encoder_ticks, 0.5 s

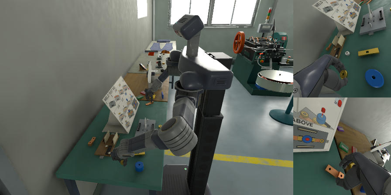R joints 105 88 -140 117 12 -55 107, 257 -479 46, -7 -5 -100, 59 -81 0, 35, tips 15 22 125, 23 72 126, 6 72 125, -10 40 66, -21 39 60. L joints 69 92 -131 100 127 -20 -60, 408 252 64, 0 0 -100, -57 82 0, 20, tips 15 -29 124, 24 -65 125, 6 -64 125, -10 -44 55, -22 -42 51. Torso joints 622. Base. Camera 257 882 805, 2 -88 -47, -100 -1 -2
3248,3046,457,3377,2186,1419,3263,35,15,22,125,23,72,126,6,72,125,-10,40,66,-21,39,60,2834,3093,558,3188,3493,1823,1364,20,15,-29,124,24,-65,125,6,-64,125,-10,-44,55,-22,-42,51,622,0,0,2048

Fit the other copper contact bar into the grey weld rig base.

3242,3000,440,3340,2152,1417,3269,33,15,25,125,23,70,126,6,70,125,-10,40,66,-21,39,60,2834,3092,558,3187,3493,1823,1364,6,16,-49,118,22,-54,122,6,-56,122,-10,-44,55,-21,-41,52,622,0,0,2048
